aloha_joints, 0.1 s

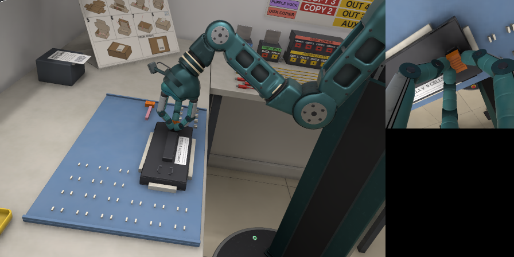R joints 56 11 110 24 -87 141, 340 -315 878, 0 -7 -100, -98 22 -2, 12, tips 0 -8 152, 23 13 154, -7 4 153. Torso joints 699. Base. Camera 769 194 1296, -59 -60 -54, -77 62 14
[0.979, 0.188, 1.913, 0.426, -1.510, 2.464, 0.08, 0.000, -0.008, 0.152, 0.023, 0.013, 0.154, -0.007, 0.004, 0.153, 0.699, 0.000, 0.000, 0.000]

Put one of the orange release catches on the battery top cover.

[0.979, 0.181, 1.905, 0.427, -1.495, 2.458, 0.00, 0.000, -0.003, 0.150, 0.013, 0.007, 0.150, -0.001, 0.001, 0.149, 0.699, 0.000, 0.000, 0.000]
